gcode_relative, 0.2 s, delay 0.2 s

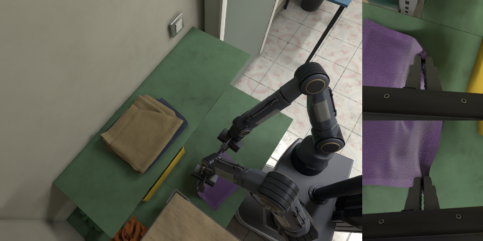R 445 4 912, 19 32 -93, 97 -19 14, 3. L 475 203 912, 13 30 -95, 99 0 14, 5. Base. Camera 374 346 2070, 26 -31 -91, -88 -47 -10

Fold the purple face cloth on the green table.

T1 G91 G1 X3.3 Y-20.3 Z21.4 A-0.8 B-2.3 C0.0 S1.2
T2 G91 G1 X3.3 Y-19.1 Z21.8 A-0.4 B-2.1 C-0.6 S6.5
